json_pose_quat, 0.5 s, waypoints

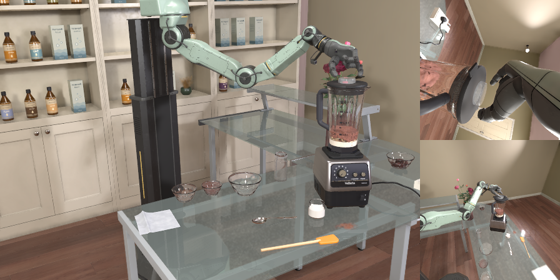R 891 160 540, 48 -70 -53, 82 57 0, 50, tips 19 9 149, 20 104 150, 8 52 89, -13 48 79. Camera 1583 -1383 778, -65 70 -29, 74 68 -4
{"arm": {"position": [0.891, 0.160, 0.540], "rotation": [0.428, 0.404, 0.777, -0.226], "gripper": 0.050, "thumb": [0.019, 0.009, 0.149], "index": [0.020, 0.104, 0.150], "middle": [0.008, 0.052, 0.089], "ring": [-0.013, 0.048, 0.079]}}

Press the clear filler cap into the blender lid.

{"arm": {"position": [0.891, 0.159, 0.544], "rotation": [0.337, 0.444, 0.812, -0.175], "gripper": 0.028, "thumb": [0.020, 0.025, 0.149], "index": [0.020, 0.087, 0.150], "middle": [0.008, 0.052, 0.090], "ring": [-0.013, 0.049, 0.079]}}
